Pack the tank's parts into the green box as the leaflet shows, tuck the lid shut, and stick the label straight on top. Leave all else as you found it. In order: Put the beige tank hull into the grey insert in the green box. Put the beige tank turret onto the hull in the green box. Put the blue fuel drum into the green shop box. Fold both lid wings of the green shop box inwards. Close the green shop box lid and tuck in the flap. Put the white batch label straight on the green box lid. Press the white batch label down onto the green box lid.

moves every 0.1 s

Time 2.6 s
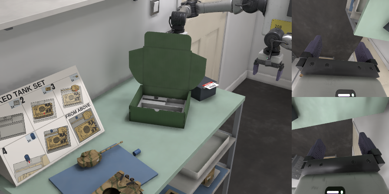C530 R546674681500600500419500559094e571636758 L639669594500600500419500559094e712631557

hold
R504503502498500501500e503500505
R511506504495500503500e510506514
R516509507494500505500e516518517
R521511509493500505500e524535518
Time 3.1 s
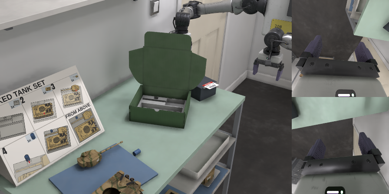C530 R551676683495600493419500559094e575639763 L639669594500600500419500559094e712631557

R531516513490500506500e539549525
R538520518488500508500
R535519518489500508500
R526514513490500507500
R513507506494500505500
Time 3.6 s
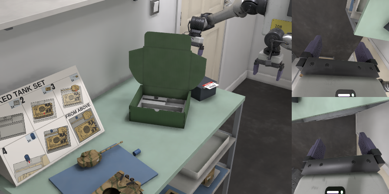C530 R567685691481595474419500559094e600662776 L640669594500600500419500559094e712631557

R504502501498500502500
hold
hold
hold
B503500498
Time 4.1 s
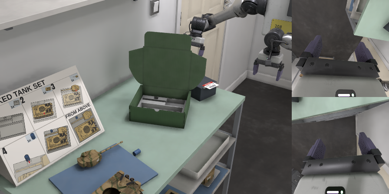C530 R567685690481594474419500559094e602663777 L640669594500600500419500559094e712631557

R500500500 B508500494
B514500488
B520500483
B526500478
B532501474
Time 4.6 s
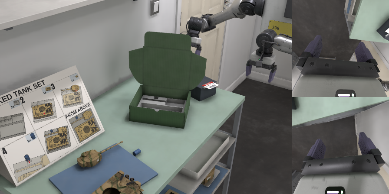C530 R562685691479594475423500563094e602663775 L628669590500600500423500563094e701631550

B538502470
B543502465
B548504461
B553507458
B557508455
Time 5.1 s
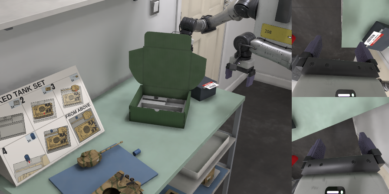C530 R551685689476594478431500573094e601663768 L604669582500600500431500573094e669631532

B561510452
B564514450
B566517448
B567520446
B568524445
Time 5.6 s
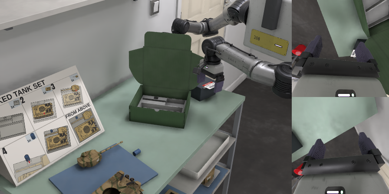C530 R538685685472594482446500584094e602663753 L569669569500600500446500584094e623631508

B568526445
B567529445
B565532445
B562534446
B559535447
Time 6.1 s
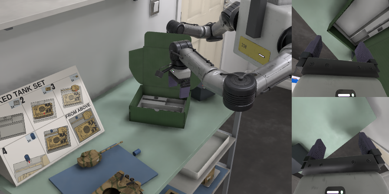C530 R527685677469594489467500594094e605663731 L532669557500600500467500594094e575631487

B555535449
B550536451
B546536454
B542535457
B537533460
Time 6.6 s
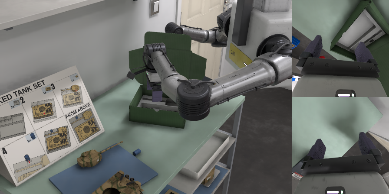C530 R524685669467594495484500599094e610663708 L507669550500600500484500599094e536631474

B532530464
B527527468
B523524473
B518521477
B514517482
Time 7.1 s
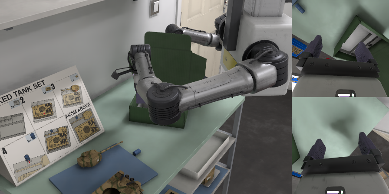C530 R524685664467594498495500600094e613663692 L495669547500600500495500600094e513631468

B510512487
B506507492
hold
hold
hold
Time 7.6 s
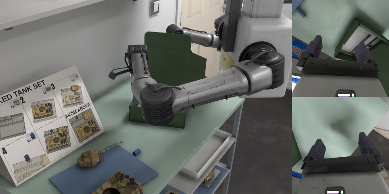C530 R525685663467594499497500600094e614663689 L493669547500600500497500600094e508631467

hold
hold
L497501485500494500460
L494503468501487501460
L490505450501484501460
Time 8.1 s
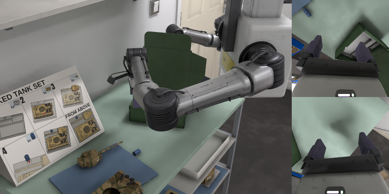C530 R524685663467594499497500600094e614663689 L491670541500600501487499599094e510631461

L488506440501485501500
L487507436501485501500
L488507436501486501460
L488507435501487500463e533496456
L488507435501487500500e533495461
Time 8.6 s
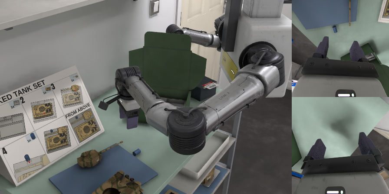C530 R525685663467594499497500600094e614663689 L483674503498600503459497591057e526632435

L487506435501487501500e533494465
L487506436501487501500
L487506436501486500500
L487507436501486500500
L487507436501485501500
